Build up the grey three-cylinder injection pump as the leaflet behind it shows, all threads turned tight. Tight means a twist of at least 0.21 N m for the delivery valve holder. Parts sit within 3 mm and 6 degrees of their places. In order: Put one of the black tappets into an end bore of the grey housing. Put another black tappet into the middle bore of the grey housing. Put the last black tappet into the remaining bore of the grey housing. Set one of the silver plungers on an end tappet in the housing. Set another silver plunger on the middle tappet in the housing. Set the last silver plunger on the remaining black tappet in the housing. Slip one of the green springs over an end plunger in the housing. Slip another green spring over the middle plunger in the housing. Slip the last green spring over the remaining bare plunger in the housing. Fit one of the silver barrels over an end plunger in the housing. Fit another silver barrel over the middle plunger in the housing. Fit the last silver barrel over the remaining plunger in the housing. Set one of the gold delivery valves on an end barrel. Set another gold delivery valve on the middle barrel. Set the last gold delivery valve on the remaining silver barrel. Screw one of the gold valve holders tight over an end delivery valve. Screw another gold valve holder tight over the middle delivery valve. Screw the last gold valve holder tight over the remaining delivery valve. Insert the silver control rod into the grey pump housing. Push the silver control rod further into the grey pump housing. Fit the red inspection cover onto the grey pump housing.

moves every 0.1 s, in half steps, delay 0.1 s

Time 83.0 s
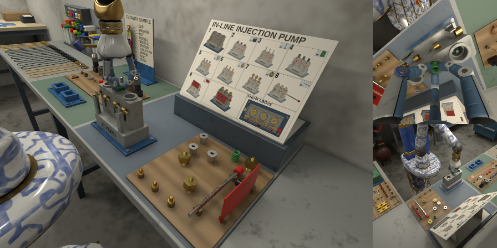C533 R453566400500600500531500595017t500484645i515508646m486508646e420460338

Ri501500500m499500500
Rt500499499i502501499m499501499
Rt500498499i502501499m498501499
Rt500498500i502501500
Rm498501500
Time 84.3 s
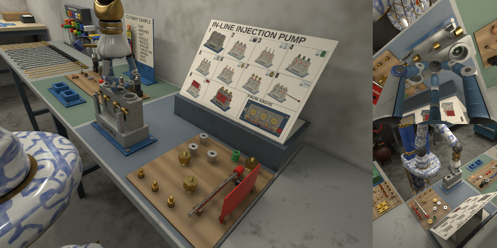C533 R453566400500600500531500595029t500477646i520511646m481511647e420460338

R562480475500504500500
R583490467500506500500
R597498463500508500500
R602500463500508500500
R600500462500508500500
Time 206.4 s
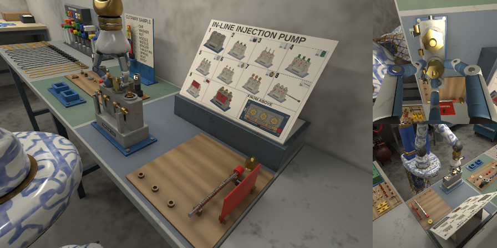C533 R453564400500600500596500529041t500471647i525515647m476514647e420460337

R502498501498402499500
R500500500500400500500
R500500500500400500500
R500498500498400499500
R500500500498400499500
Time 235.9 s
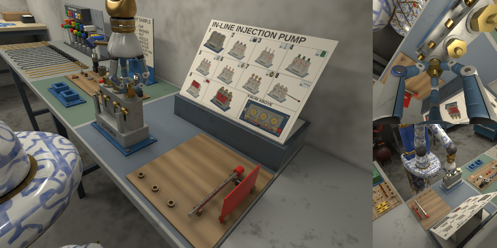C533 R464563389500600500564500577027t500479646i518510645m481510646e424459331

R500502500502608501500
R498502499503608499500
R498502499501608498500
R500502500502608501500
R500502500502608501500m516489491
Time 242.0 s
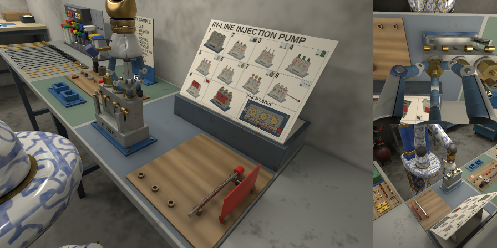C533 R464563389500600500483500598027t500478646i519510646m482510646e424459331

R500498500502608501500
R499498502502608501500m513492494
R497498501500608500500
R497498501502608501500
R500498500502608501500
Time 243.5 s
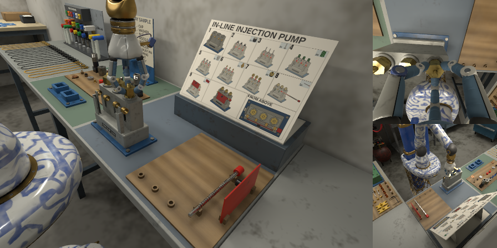C533 R464563389500600500522500402027t500479646i519511646m482511646e422459332

R500498500503586499500t500505498i492495497m507495497
R499498502500546500500t500501500i499499500m501499500
R499498502500514500500t500499500i500501500m499500500
Rt500499500i500501500m498500500
Rt500498499i501501499m498500499
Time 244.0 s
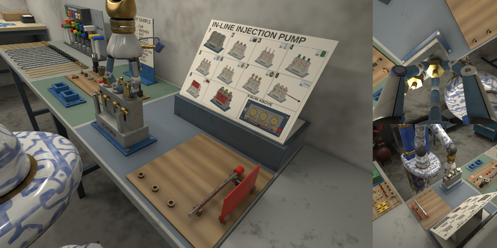C533 R464563390500600500462500408030t500478646i521512647m481512646e422459332

Rt500497500i501501499m497501500
Rt500497500i503502499m497502500
R501500498500498500500
R501500498500470500500t500498500m498501500
R500500500498428499500m498501500
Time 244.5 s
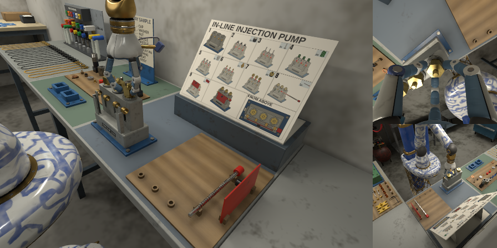C533 R464563390500600500462500407037t500474646i523514646m478514646e422459332

R500500500498406499500t500498500
R500500500500400500500t500498501
R500498500500398500500i501500501
R500498500498400499500m499500500
R500500500498400499500
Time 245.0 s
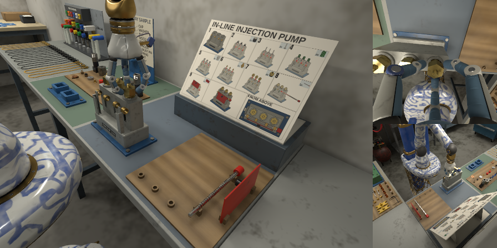C533 R464563389500600500544500410041t500471646i525514646m476514646e422459332

R500500500499398502500e508502494
R500500500499400502500
R501500498498400499500
R500500500498400499500
R500500500500400500500
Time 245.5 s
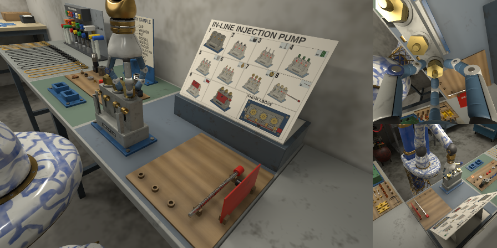C533 R463563389500600500599500484042t500471647i525514647m475514646e423459331

R500500500500400500500
R500500500498400499500
R500500500498400499500
R500500500497400501500
R500498500497398501500
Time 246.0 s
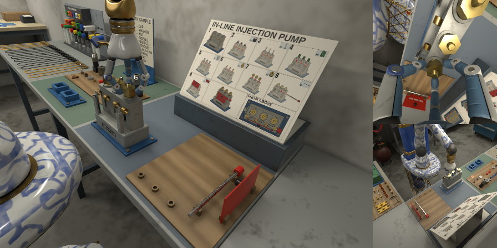C533 R463563390500600500570500572042t500471647i525514647m475514646e423459331

R500498500500400500500
R500500500500400500500
R498502499498400499500t500501500i500498500
R500500500498400499500t500505500i495497500m504498500
R500500500498400499500t500505500
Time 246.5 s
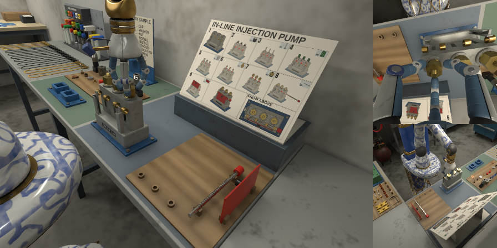C533 R463563390500600500481500598041t500471647i525514647m475514646e424459331

R501500498498430499500t500505500i495498500
R500500500500470500500t500504500m504498500
Rt500503499i495497498m503498499
Rt500508497i490494495m509495496
R500500500500502500500t500508496i490494495
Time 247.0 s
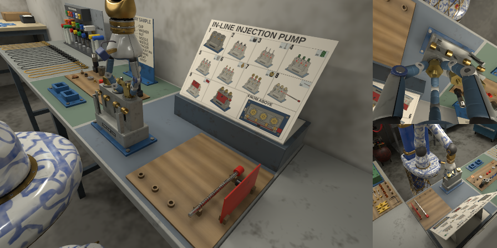C533 R463563389500600500435500576030t500477647i519511647m480512646e424459330

R502498501500532500500t500509496i490494495m508495496
R500498500500572500500m508495497
R500498500502594501500t500509497i489493495m508494497
R500498500502600501500t500510496i488493494m510493496
R500498500500600500500t500511495i486492493m511492494
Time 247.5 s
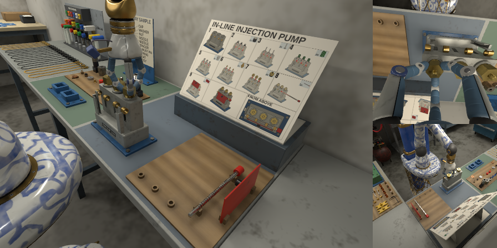C533 R463563389500600500475500597027t500478646i518511646m481511646e424459331

R500498500500602500500t500512495i486491493m512492494
R500498500502602501500i486492493m511492494
R500498500502600501500t500511496i487492494
R500498500502600501500
R500498500500600500500t500510496m510493495
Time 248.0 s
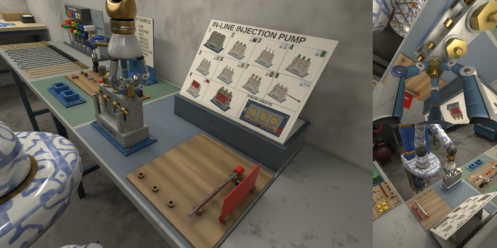C533 R464563389500600500565500576027t500478646i518511646m481511646e424459331

R498498499501602498500i488493494m509493495
R498498499503602499500t500509497i489493495m508494496
R498498499502602501500t500508497i490493495
R500498500502600501500
R500498500500598500500t500507497i491493496m507494497
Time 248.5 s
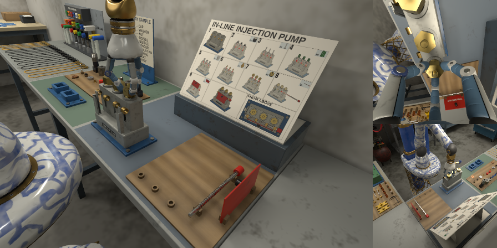C533 R464563389500600500599500489027t500479646i518511647m481512646e423459332

R498498499500600500500t500506497i492494496m506494497
R498498499502602501500
R497498501503602499500t500506498
R497498501500600500500t500507497i490493495
R497498501500600500500t500508497i489493495m507493496
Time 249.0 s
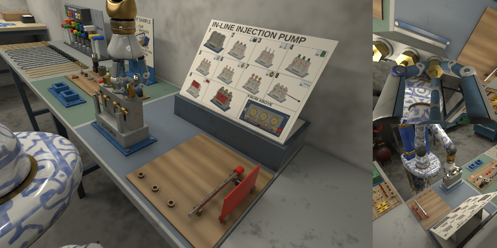C533 R464563389500600500549500413028t500478646i518511647m481512646e422459332

R499498502502602501500
R497498501502598501500t500507497i490494495m506494497
R497498501500570500500t500503499i496497498m503497499
R499498502500530500500t500499500i500501500m499500500
R499498502500508500500t500499500i501501500m499501500
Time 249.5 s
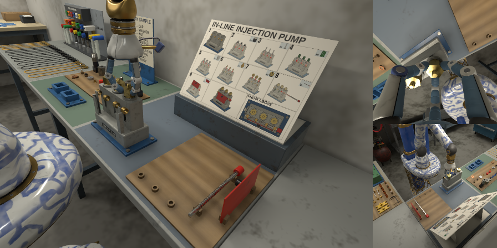C533 R464564389500600500465500406028t500478646i519511647m482512646e422459332

Rt500498500i501501500m498501500
Rt500498500i501501500m498501500
Rt500496500i502502500m496502500
Rt500496500i505503499m496501500
Ri503502499
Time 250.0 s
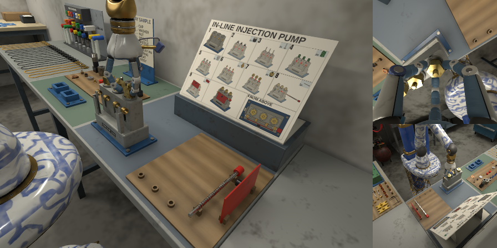C533 R464563390500600500462500408036t500474647i522513647m478514646e422459332

R500500500500492500500t500498500m498500501
R500500500500456500500
R501500498500418500500
R501500498500402500500
R500500500498400499500
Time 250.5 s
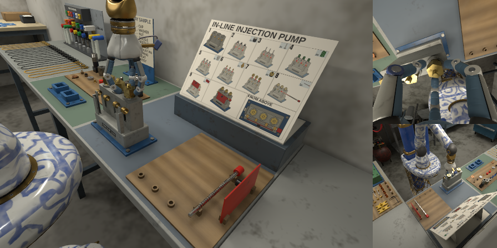C533 R464563389500600500503500400042t500471647i525515646m475515647e422459332

R500500500498400499500
R500500500500398500500
R500498500500398500500
R500498500500398500500e508500494
R500500500498398499500
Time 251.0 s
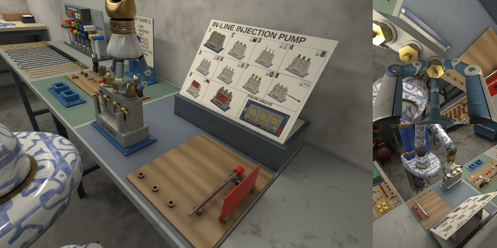C533 R463563390500600500584500446042t500471647i525515646m475515647e422459332

R501500498498400499500
R498500499499398502500
R500500500499400502500
R502500501498398499500
R500500500498398499500
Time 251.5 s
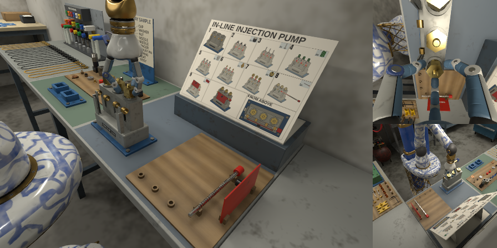C533 R464563389500600500592500538042t500471647i525515646m475515647e424459331

R500500500500398500500
R500500500500398500500
R500500500498400499500
R500500500498398499500
R498500499497400501500i502498501
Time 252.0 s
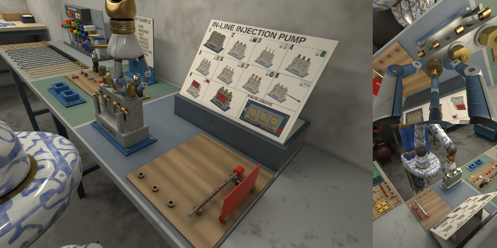C533 R464563390500600500520500598041t500471647i522516646m475515647e424459331

R498500499498398499500t500503500i501497501m503498500
R500500500498398499500t500505500i497497500m505497500
R500500500498406499500t500505500i495497500
R500500500500442500500t500505500i495498500m504498500
Rt500503499i496498498m504498498
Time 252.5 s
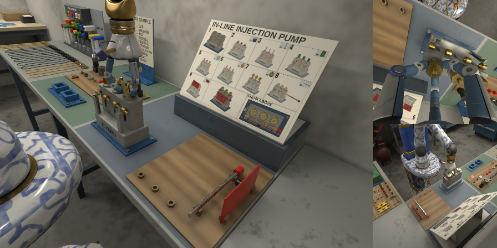C533 R463563390500600500436500577032t500476647i521512647m480512647e425459331

Rt500508496i490495495m511494494
R500500500500500500500t500508496i490494495m511493494
R500498500t500510495i489493494m513492493
Rt500514493i484490491m518489490
Rt500516493i482489490m520488489
Rt500517492i481489489m521488488
R500496500
R500494500
Rm520488488
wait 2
R500494500500542500500
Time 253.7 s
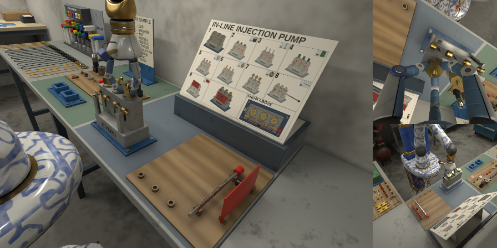C533 R463564389500600500433500574026t500478645i518510645m482510645e425459330

R500494500500586500500
R500494500500600500500
R500494500502600501500
R498494499503602499500
R498494499501602498500
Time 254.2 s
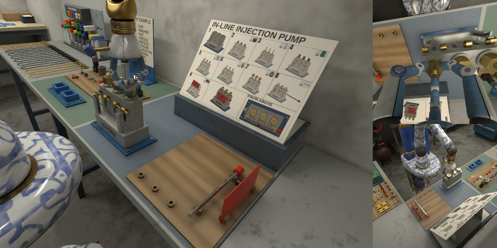C533 R464564390500600500497500600026t500478645i518510645m482511645e424459331

R498494499502602501500
R498494499502602501500
R498494499502602501500
R498494499502600501500t500515493i482490490m519487489
R498494499502600501500
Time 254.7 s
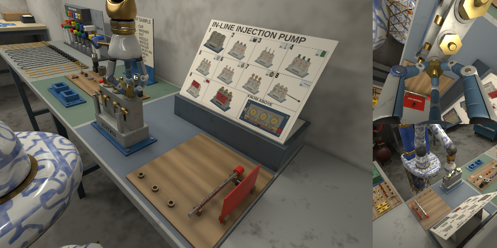C533 R464564389500600500581500559026t500478645i518510645m482511646e424459331

R497494501500602500500
R497494501500602500500
R497494501503602499500
R498494499503602499500t500514494i484490491m518487489
R497494501502600501500
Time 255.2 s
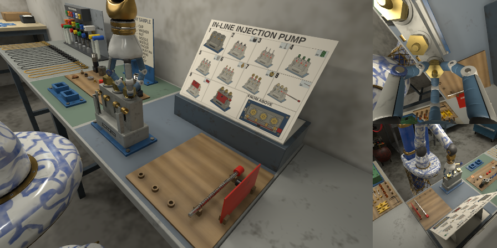C533 R464564389500600500594500467026t500479645i518511645m482511646e423459332

R497494501502600501500
R497496501500602500500t500512494i484490491m517487490
R497496501500602500500i485490491m516487490
R499494502501602498500i485491492m515488491
R499494502503602499500t500511495
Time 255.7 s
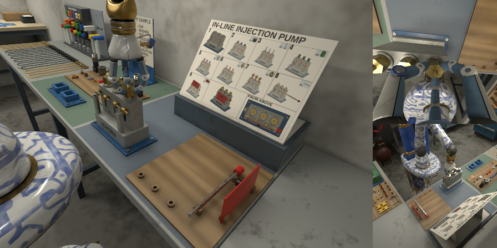C533 R464564389500600500526500404027t500479646i518511645m482511646e423459332

R499496502503594499500t500509496i489493494m511491493
R499496502500560500500t500503499i496498498m504497498
R499494502500522500500t500499500i501500500m499500500
Rt500499500i501501500m499500500
Rt500498500m498500500
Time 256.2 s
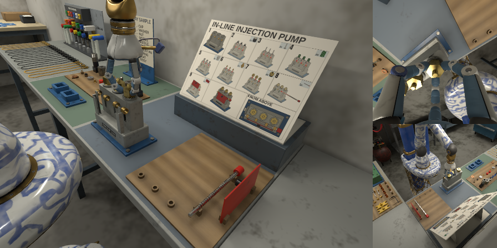C533 R464564389500600500462500408029t500478646i520512646m482513646e422459332

Rt500498500i501501500m498501500
Rt500497500i502501500m497501500
Ri502501499
Rt500498500i502501500m497501500
R501502498t500498500
Ri502501501m498501501
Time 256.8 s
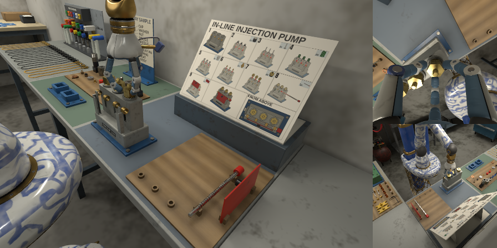C533 R464563390500600500462500408038t500473646i523513646m477514646e422459332

R500502500t500498501
Rm499500500
Rm499500500
hold
R500498500500476500500
R500500500500436500500
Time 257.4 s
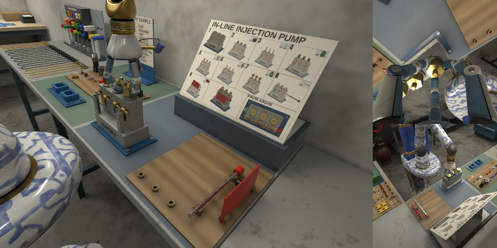C533 R464564389500600500462500408041t500471647i525514647m475515647e422459332

R501500498500410500500
R501500498498400499500
R500498500498400499500
R499500502500398500500
R500500500500400500500
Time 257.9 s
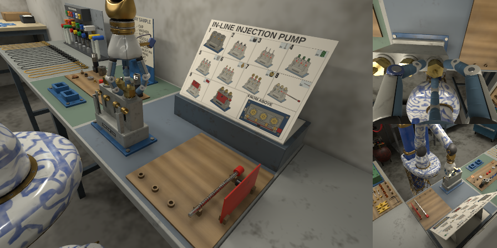C533 R464564389500600500540500408042t500471647i525514647m475515647e422459332

R501500498498400499500
R500498500498398499500
R500500500497400501500
R500500500497402501500e510500495
R500500500500400500500
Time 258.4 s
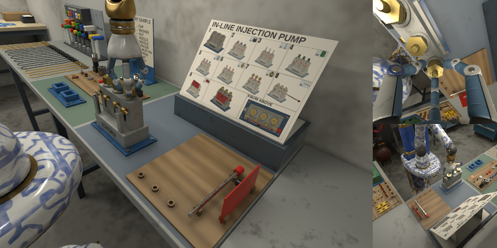C533 R463564389500600500598500480042t500471647i525514647m475515647e423459332

R501500498500400500500
R500500500498398499500
R500500500497398501500
R500498500499400502500
R500498500500400500500
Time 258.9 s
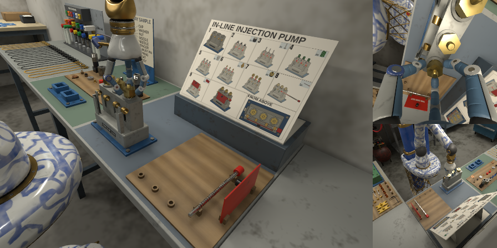C533 R463564389500600500572500569042t500471647i525514647m475515647e424459331

R500500500498402499500
R500500500498400499500
R498502499498398499500
R500500500498400499500t500506500i497497501m505497500
R500500500498400499500i496497500
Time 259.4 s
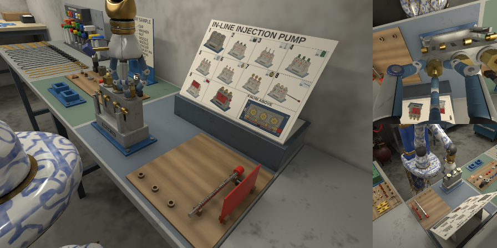C533 R463564389500600500484500599041t500471647i524514647m475515647e424459331

R500500500500422500500t500506500i495497500m505497500
R500500500500464500500t500504498i495497498m504497498
Rt500509496i489494495m510494495
Rt500507497i492495496m508495496
R500498500500500500500t500509497i490494496m510495496
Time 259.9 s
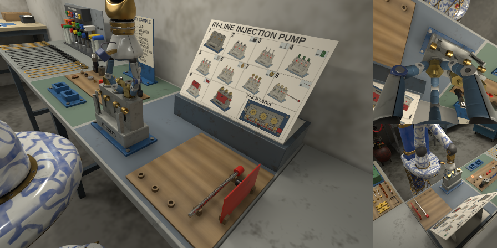C533 R464564389500600500435500576028t500478646i519511646m481511646e425459330

Rt500511496i487493494m513493494
Ri487492493
Ri488493494
Rt500509496m511493495
R499496502i489493495m511494495
Ri490494495m510494495
Rt500509496
Rt500510496i488493495m511494495
Ri488493494m512494495
R500496500500506500500
R500496500500540500500m511494495
R500498500502576501500t500508497i491495496m509495496
R500498500502592501500t500506498i493497497m506496497
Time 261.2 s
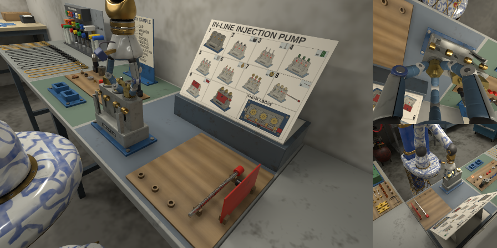C533 R464564389500600500446500584027t500478646i519510646m482511646e425459331

R500496500500594500500t500507497i492497496
R500498500500594500500t500508497i490496496m508494496
R500498500502594501500t500509496i490495495
R500498500502594501500
R497498501500594500500
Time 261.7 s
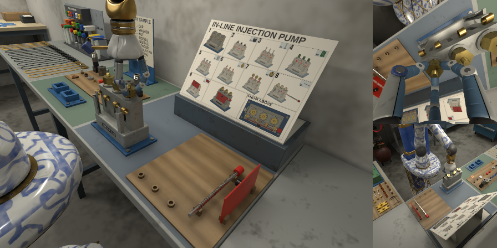C533 R464564389500600500531500595028t500478646i519510646m481511646e424459331

R497496501500596500500i489495495m510494495
R500496500503596499500i489494495m511493495
R500496500503594499500t500509496m512493494
R500496500502594501500
R499498502502594501500
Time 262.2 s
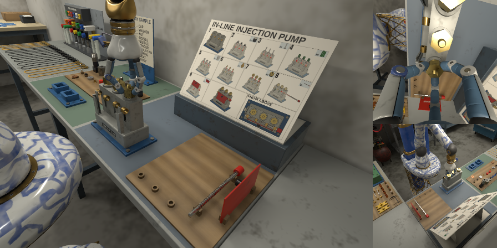C533 R464564389500600500594500534027t500478646i519511646m481511646e423459331

R497496501500592500500
R499496502500584500500
R499498502503574499500i487495493m510489494
R500498500503570499500
R500498500500568500500i485497494m508486494
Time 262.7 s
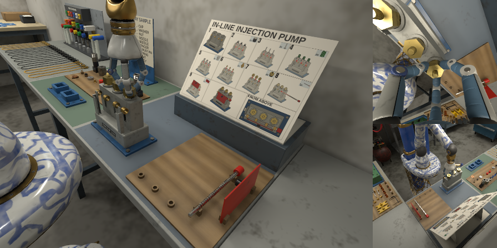C533 R463564389500600500589500455028t500479646i520508646m483514646e423459332

R500496500500568500500t500510496i485496493m510487493
R498496499500568500500i485495493m511487493
R498498499500568500500i485495493
R498498499502568501500m511486493
R498496499503568499500
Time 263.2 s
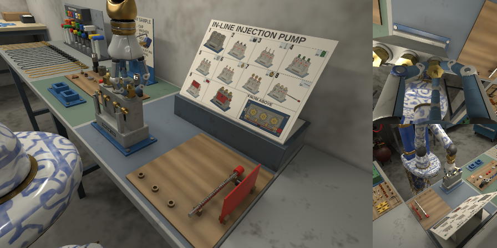C533 R464564389500600500544500410027t500479646i519509646m482513646e423459332

R497496501501568498500i484497493m510485493
R497498501500570500500
R499498502500566500500i483499493m507484493
R500498500500542500500
R500498500500516500500t500509496i481502493m505482494
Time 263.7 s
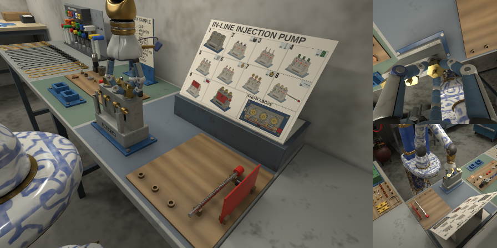C533 R463564390500600500482500402028t500479646i522507646m484514646e422459332

hold
Rt501510496i479503493m506481494
hold
Rt501511496i478504492m506481493
R500498500500504500500t501510496
Rt501510496i479503492
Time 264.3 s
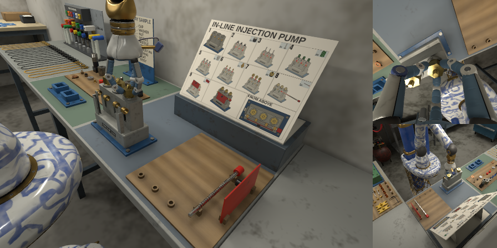C533 R463564390500600500477500403028t500479646i522507646m484514646e422459332

Rt501509496i480503493m505482494
Rt501509496
Rt501507497i487498495m506490496
Rt500502499i495501499m501495499
Rt500499500i500501500m499500500
Rt500499500i500501500m498500500
Rt500499500i501502500m498500500
Rt500498500i501502500m498500500
Rt500495500i503504500m495501500
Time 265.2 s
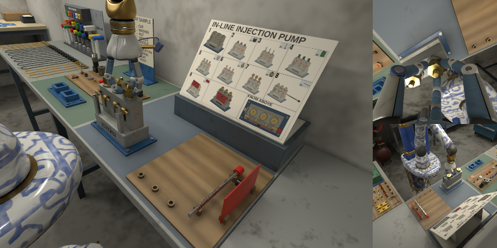C533 R463564390500600500475500403033t500476646i524508647m482516646e422459332

Rt500495500i502505500m494500500
Rt500497500i501504500m495499500
hold
Ri499502500
Rm499499500
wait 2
